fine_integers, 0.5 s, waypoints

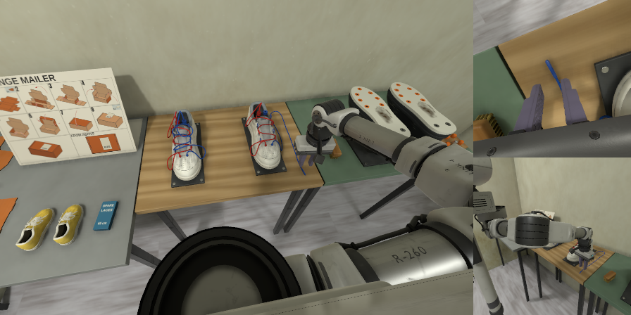R 602 -320 42, 0 -2 -100, 13 99 -2, 24. Base. Head -9 54. Camera 243 -12 618, 59 -10 -80, -16 -99 0
60188,-32000,4187,-2000,-31337,301,2390,0,0,0,-1639,9345

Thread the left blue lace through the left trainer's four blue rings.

60458,-31403,1087,1040,-31384,301,1890,14,-6,-4,-1636,9342
